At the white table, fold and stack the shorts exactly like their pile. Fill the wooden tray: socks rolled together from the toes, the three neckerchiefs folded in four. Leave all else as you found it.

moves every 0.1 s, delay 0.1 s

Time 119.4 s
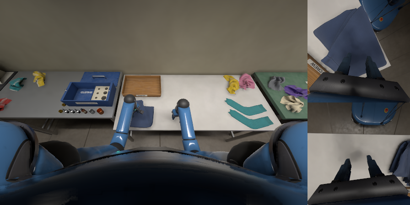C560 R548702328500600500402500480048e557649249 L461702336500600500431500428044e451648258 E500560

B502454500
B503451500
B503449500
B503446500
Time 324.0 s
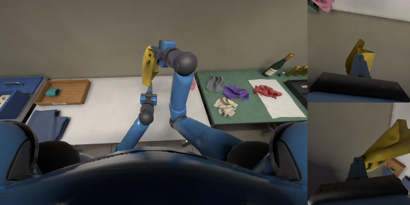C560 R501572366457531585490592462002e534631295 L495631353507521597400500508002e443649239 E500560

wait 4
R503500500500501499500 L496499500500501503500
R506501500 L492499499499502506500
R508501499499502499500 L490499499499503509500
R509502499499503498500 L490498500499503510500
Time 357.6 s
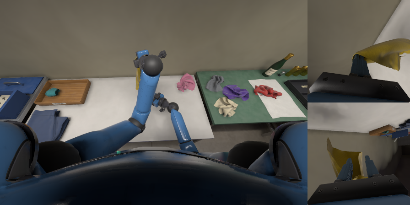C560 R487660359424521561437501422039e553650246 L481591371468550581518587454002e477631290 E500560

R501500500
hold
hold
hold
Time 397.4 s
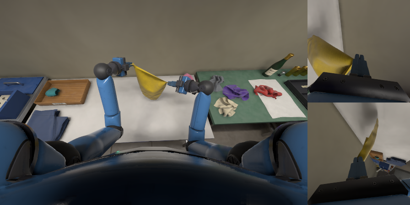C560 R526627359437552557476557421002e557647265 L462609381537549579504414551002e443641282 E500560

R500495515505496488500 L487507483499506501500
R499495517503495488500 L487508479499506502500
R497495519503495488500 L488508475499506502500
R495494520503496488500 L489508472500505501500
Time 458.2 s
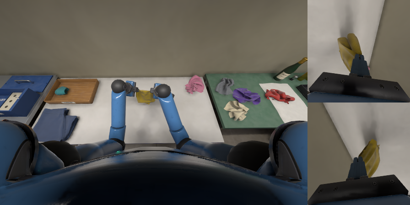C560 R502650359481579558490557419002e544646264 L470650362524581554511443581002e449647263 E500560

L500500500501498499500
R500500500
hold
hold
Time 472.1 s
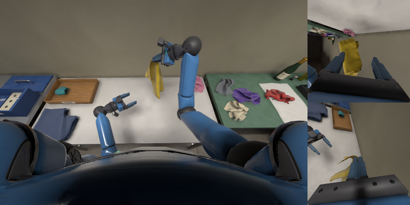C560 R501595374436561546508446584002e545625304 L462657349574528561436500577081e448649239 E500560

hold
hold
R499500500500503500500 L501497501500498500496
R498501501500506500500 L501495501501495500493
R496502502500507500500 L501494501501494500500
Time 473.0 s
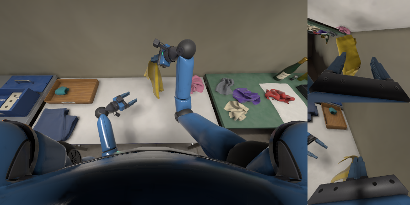C560 R498597376444562555520446582002e541627301 L463654351566527570428499569069e449649235 E500560

R494504503501508500500 L501492504501494499497
R494504503501508500500 L502491504501494500500
R494504503500507500500 L502490503500494500497
R493504503500507500500 L501490503500494500500
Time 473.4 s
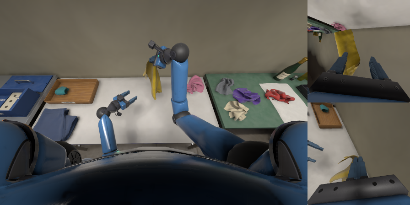C560 R496599377450561561529445579002e539629299 L463650353560527575422499563063e450649233 E500560

R493504504500508500500 L501491504501495500497
R493505504500508500500 L502491504501495500500
R493505504500507500500 L501490504500494500497
R493505504500507500500 L501490504500494500500
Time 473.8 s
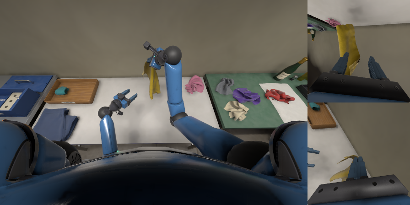C560 R493601379458562566538446575002e534629296 L464646354553526581417499555057e449649231 E500560

R493504504500507500500 L502490504500494499500
R493504503500507500500 L502490504501494499500
R493504503501508500500 L501490504501494500495
R493504503501508500500 L502491503500495500500
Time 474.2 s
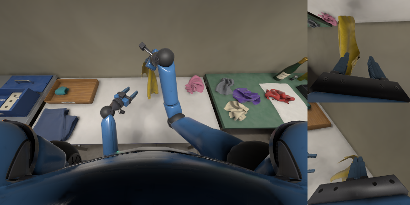C560 R489603381465561571546445570002e531630294 L465642356545525585412499547052e448649230 E500560

R494504503500507500500 L502490503500495500497
R494504504500507500500 L501491504500494500500
R494504504500507500500 L501491504501494500497
R495504503500508500500 L501492503501494500500
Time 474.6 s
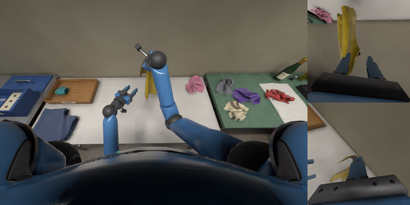C560 R487605383473561574554446564002e527629293 L465638358538525589408499539046e447649230 E500560

R495503502500508500500 L502493502500495500497
R495503502500507500500 L501493502500495500500
R495503502500507500500 L501493503500494499497
R496503502500507500500 L501494503500494499500
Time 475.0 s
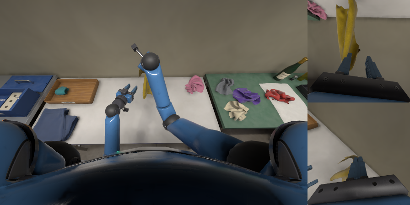C560 R484607384482562577561446558002e524629292 L466635359530525592405500532040e446649231 E500560

R497502502501507500500 L501495502501495500500
R498501501 L500497501501497500500
R500500500500502500500
L500499499
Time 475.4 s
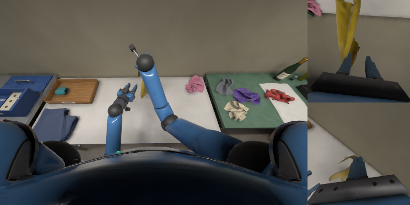C560 R484607384487561578564445554002e522628292 L466633360526524594404500527040e446649231 E500560

hold
hold
hold
R500500500
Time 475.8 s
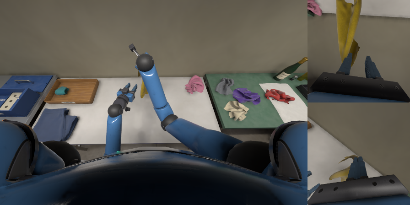C560 R484607384487561578565445553002e522628292 L466633360526524594404500527040e446649231 E500560

hold
R500500500
hold
hold
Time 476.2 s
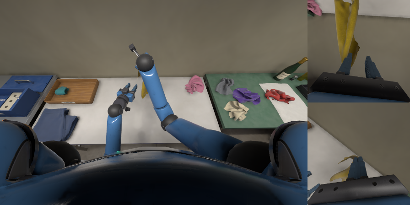C560 R484608384487561578564445553002e522628292 L466633360526524593404500527040e446649231 E500560

hold
R500500500
hold
hold
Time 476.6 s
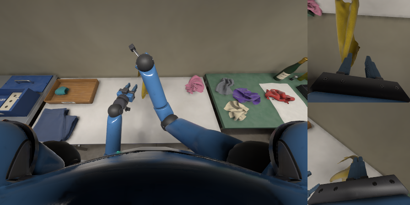C560 R484608384487561578564445553002e522628292 L466633360526524593404500527040e446649231 E500560

hold
hold
hold
hold
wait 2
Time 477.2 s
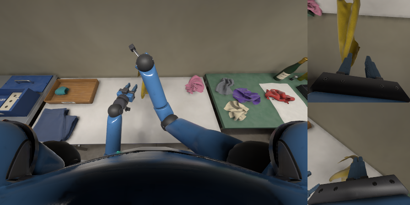C560 R484608384487561578564445553002e522628292 L466633360526524593404500527040e446649231 E500560

hold
hold
hold
hold
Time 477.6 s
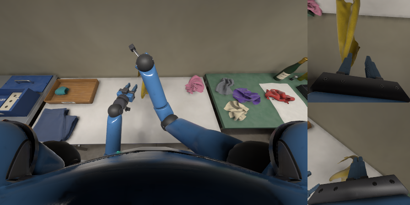C560 R484608384487561578564445553002e522628292 L466633360526524593404500527040e446649231 E500560

hold
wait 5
L502500505499499501500
L503499510498499501497
L504499516497500501500
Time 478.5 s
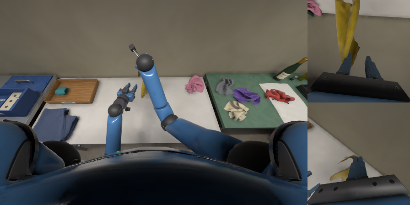C560 R484608384487561578564445553002e522628292 L466633361525525593403499526040e446649234 E500560

L505500522497500501500
L506500525497499501500
L507499525497499500497
L506499523497499500500
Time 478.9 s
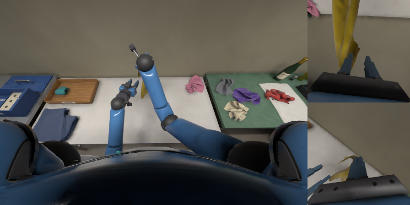C560 R484608384487561578564445553002e522628292 L468633369524529593403499526037e447650243 E500560

L505499520497500501500
L504500516
L504501512
L503502511
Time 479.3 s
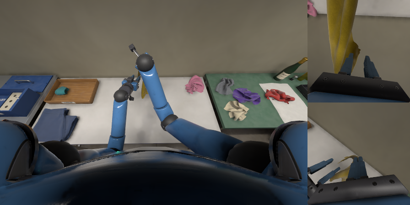C560 R484608384487561578564445553002e522628292 L471633379524533591403499525034e448649255 E500560

L503502511500500500497
L502504510
L502504509
L502504507
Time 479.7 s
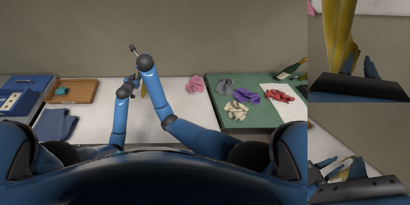C560 R484608384487561578564445553002e522628292 L472635384524533591403500525031e449648258 E500560

L502503506
L501502504
L501501503
hold
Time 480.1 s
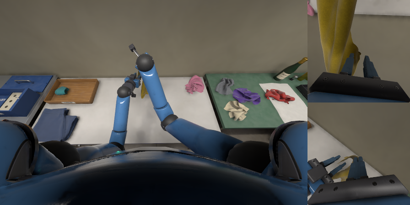C560 R484608384487561578564445553002e522628292 L473636387524533591403500525031e449648260 E500560

L500500500
L499500499500500500492
hold
hold
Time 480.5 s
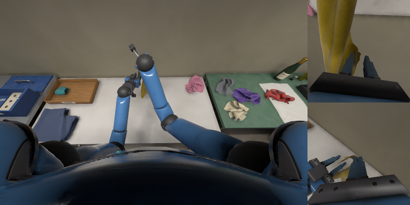C560 R484608384487561578564445553002e522628292 L473636387524533591403500525030e449648260 E500560

hold
L501500500500500500492
hold
L500499500
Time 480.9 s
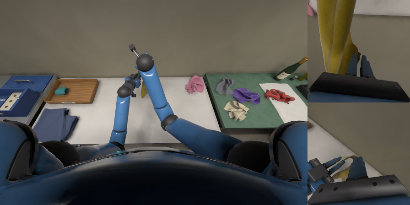C560 R484608384487561578564445553002e522628292 L473636387524533591403500525015e449648260 E500560

L500499500500499500494
hold
hold
hold
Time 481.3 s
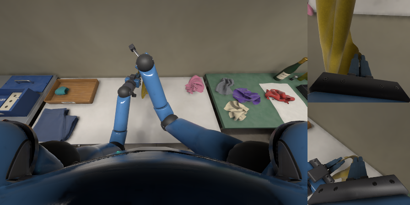C560 R484608384487561578564445553002e522628292 L473636387523533592403499525008e449648260 E500560

L500500500500501500495
hold
hold
hold
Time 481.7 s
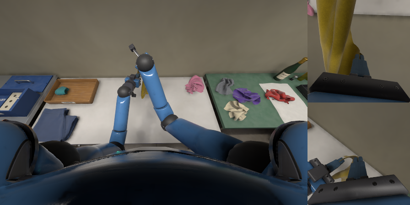C560 R484608384487561578564445553002e522628292 L473636387524533591403500525002e449648260 E500560

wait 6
R501500500500496500500 L500499498499500500500
R502501501500492500500 L500498497497501501500
R505502503500491501500 L501497496496502502500
R506502504500492501500 L502496495496502501500
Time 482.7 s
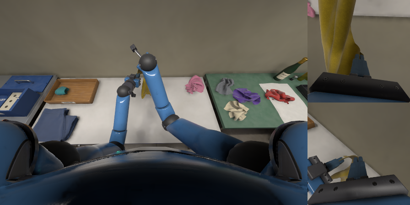C560 R484608385481561577560445558002e524629292 L473636386524536590404499526002e449648261 E500560

R507503504500492500500 L502496494495502501500
R507504504500491500500 L501496493495502501500
R509505505500491500500 L501495492496501501500
R510505506500491500500 L502494491496501501500
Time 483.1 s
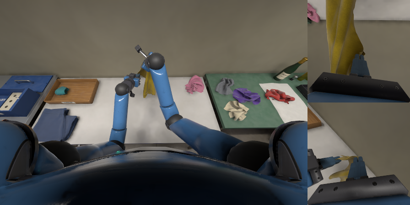C560 R488610387470561573551446566002e530630293 L473634383526543587404500529002e449647262 E500560

R510505506500491500500 L502494491496502502500
R509504506500492500500 L502494492496502502500
R509504506500492500500 L502494492496502501500
R508504505500491500500 L501495492496502501500
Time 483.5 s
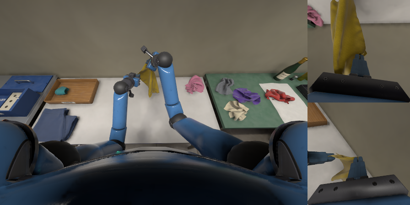C560 R492612390461561569542446572002e535631295 L474631379528548583405499532002e449647264 E500560

R507504504500491500500 L501496493496502501500
R506503504500492500500 L501496494496502501500
R505501503500492500500 L501497496495502501500
R504500502500492500510 L500499498496501501500
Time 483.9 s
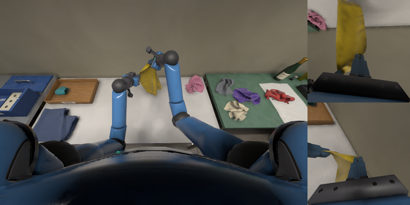C560 R494614392452561563532446577002e539630297 L475630377529554579406500535002e450646267 E500560

R502500501500495500508 L500500499498501501500
hold
hold
hold
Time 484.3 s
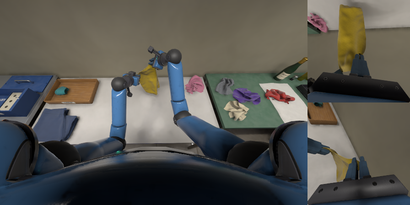C560 R495614392450561561529446579012e540630298 L475630376529556578406500535002e450646268 E500560

R500500499 L500499499
R500500499500500500510
R500500500
hold
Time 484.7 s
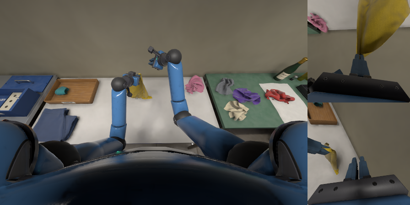C560 R495614392450561561529446579010e540630298 L475630376529556578406500535002e450646268 E500560

hold
hold
hold
R500500499500500500510
